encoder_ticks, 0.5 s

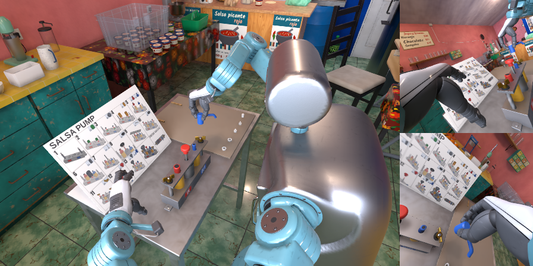R joints 129 41 -88 132 84 -104 108, 431 -159 219, 0 0 -100, 94 -35 0, 15, tips 15 31 124, 21 60 125, 4 62 125. L joints 63 78 -51 120 127 -28 -25, 488 193 176, 15 -62 -77, -64 53 -56, 96, tips 15 12 123, 21 -106 124, 4 -106 125. Torso joints 224. Base. Camera 153 509 730, 30 -71 -63, -93 -36 -3
3513,2511,1050,3550,2999,864,3273,15,15,31,124,21,60,125,4,62,125,2767,2938,1465,3413,3488,1729,1763,96,15,12,123,21,-106,124,4,-106,125,224,0,0,2048

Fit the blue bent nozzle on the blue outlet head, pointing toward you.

3660,2193,826,3352,3206,920,3675,1,17,50,118,20,47,120,5,56,122,2766,2936,1464,3412,3487,1729,1763,96,15,12,123,21,-106,124,4,-106,125,225,0,0,2048
